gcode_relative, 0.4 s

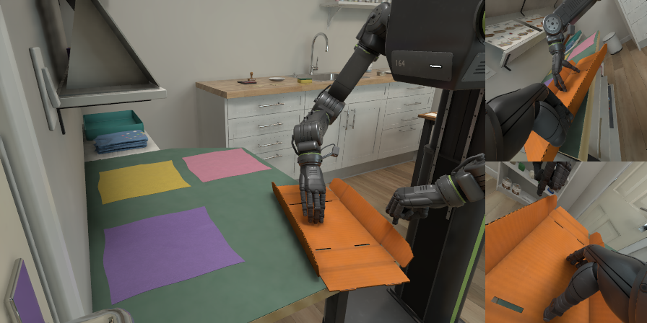R 401 35 15, 0 -1 -100, 27 96 -1, 81, tips 13 -10 103, 18 89 104, 4 90 105, -10 90 102, -24 88 86. L 281 188 50, 19 -18 -97, -72 64 -26, 0, tips 18 -37 67, 14 -41 105, 5 -36 62, -8 -33 56, -19 -33 51. Base. Camera 768 672 435, -24 -90 -37, -97 26 -1

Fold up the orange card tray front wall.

T2 G91 G1 X14.6 Y-12.6 Z-8.4
